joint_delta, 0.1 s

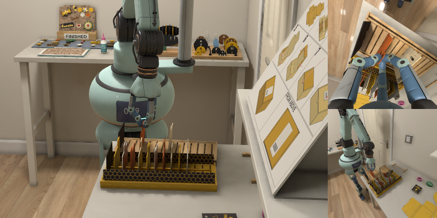R joints -1 22 120 -7 32 -69, 399 -9 105, -1 -6 -100, 26 96 -6, 2, tips 0 -10 147, 6 4 147, -7 5 146. Torso joints 281. Base. Camera 1928 -191 689, -93 15 -33, 15 99 1

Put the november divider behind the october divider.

R500500500500500500502t500517490i482489485m520489486
